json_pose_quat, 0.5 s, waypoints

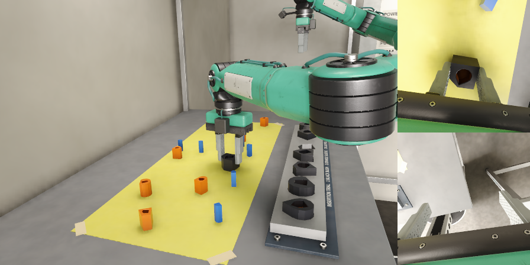R 480 -345 267, 0 0 -100, 0 -100 0, 110. L 567 320 29, 0 0 -100, -99 15 0, 40. Base. Camera 309 1012 326, 43 -86 -29, -90 -43 -5
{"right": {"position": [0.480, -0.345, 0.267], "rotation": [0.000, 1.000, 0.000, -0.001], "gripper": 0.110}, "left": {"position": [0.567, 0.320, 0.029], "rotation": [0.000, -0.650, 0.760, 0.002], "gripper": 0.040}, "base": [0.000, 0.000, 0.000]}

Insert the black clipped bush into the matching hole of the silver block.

{"left": {"position": [0.547, 0.303, 0.055], "rotation": [0.002, -0.605, 0.797, 0.001], "gripper": 0.000}}
